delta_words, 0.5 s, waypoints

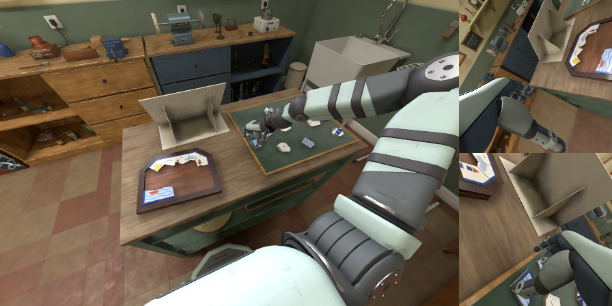R 92 488 442, 0 100 1, -68 -1 73, 42, tips 13 1 105, 12 76 106, 5 37 63, -8 34 56. L -486 289 134, 0 100 1, -15 1 -99, 81, tips 13 10 103, 18 -89 104, 3 -90 105, -11 -90 102. Base. Head -21 53. Camera 564, 0 80 61, 100 0 0

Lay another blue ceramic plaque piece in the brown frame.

R right 119 down 2 away 8 cw 37 tipleft 1 open 1t500499500i500501500m500500500r500500500 L right 0 B500500500 E500500
